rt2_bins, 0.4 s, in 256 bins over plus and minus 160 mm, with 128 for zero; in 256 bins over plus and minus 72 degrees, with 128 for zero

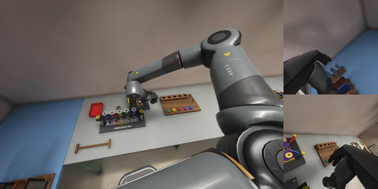R 482 -189 205, -6 -8 -100, 34 -94 5, 43, tips 17 17 123, 26 76 124, 6 76 124, -13 40 66. L 346 602 356, 0 1 -100, -23 -97 -1, 96, tips 17 13 122, 29 -106 123, 6 -107 125, -18 -107 121. Base. Head -17 48. Camera 126 -24 721, 64 -20 -74, -30 -95 0

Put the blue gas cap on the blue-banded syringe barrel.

0 122 39 121 129 126 98 140 128 128 128 128 128 128 128 128 128 128 128 128 128 128 128 128 128 128 0 128 128 128 128 128 128 128 128 128 128 128 128 128 128 128 128 128
